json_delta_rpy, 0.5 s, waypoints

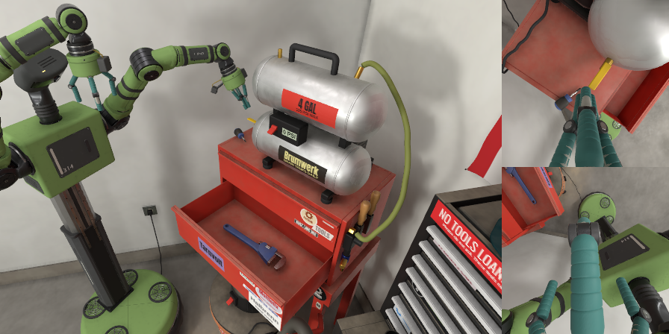R 282 55 704, 0 0 -100, 0 -100 0, 102. L 473 554 539, 43 14 -89, 73 -64 25, 2. Camera 1130 -414 1113, -44 67 -60, 84 55 0

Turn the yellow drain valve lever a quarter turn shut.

{"right": {"position": {"x": -0.6, "y": -0.9, "z": 0.1}}, "left": {"position": {"x": 8.4, "y": 5.5, "z": -6.0}, "rotation": {"roll": -0.1, "pitch": -1.3, "yaw": 1.8}, "grip": 0.00}}
